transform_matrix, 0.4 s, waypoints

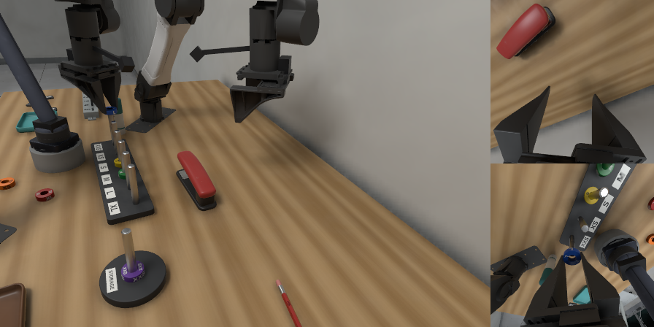R 78 91 111, -3 0 -100, -22 -97 0, 29. L 386 113 142, 7 5 -100, 4 100 5, 75. Camera 528 -489 372, -18 85 -50, 97 25 6
right matrix: 0.974 -0.223 -0.034 0.078 -0.223 -0.975 0.003 0.091 -0.033 0.004 -0.999 0.111; gripper: 0.029
left matrix: -0.997 0.036 0.071 0.386 0.040 0.998 0.049 0.113 -0.069 0.051 -0.996 0.142; gripper: 0.075

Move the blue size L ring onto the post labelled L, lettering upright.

right matrix: 0.945 -0.324 -0.033 0.101 -0.324 -0.946 0.010 0.067 -0.035 0.001 -0.999 0.129; gripper: 0.026
left matrix: -0.997 0.037 0.071 0.386 0.041 0.998 0.048 0.113 -0.069 0.051 -0.996 0.142
